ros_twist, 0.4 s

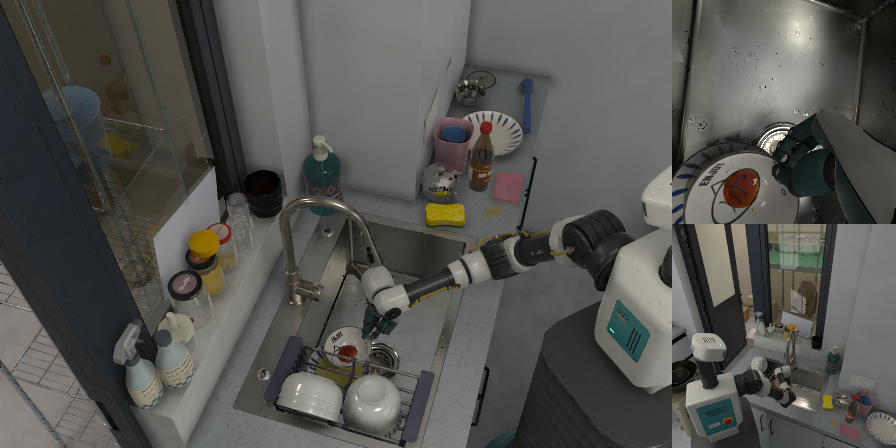R 371 -513 103, 57 15 -81, -78 -22 -59, 0, tips 16 42 124, 23 56 125, 4 52 125, -10 43 56, -22 42 51. Camera 841 445 1779, -26 -61 -75, -90 44 -5

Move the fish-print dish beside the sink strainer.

twist: {linear: {x: -0.156, y: -0.013, z: -0.011}, angular: {x: -0.02, y: 0.05, z: 0.29}}
gripper: {position: 0.000}
thumb: {thumb_x: 0.000, thumb_y: 0.000, thumb_z: 0.000}
index: {index_x: 0.000, index_y: 0.000, index_z: 0.000}
middle: {middle_x: 0.000, middle_y: 0.000, middle_z: 0.000}
ring: {ring_x: 0.000, ring_y: 0.000, ring_z: 0.000}
little: {little_x: 0.000, little_y: 0.000, little_z: 0.000}
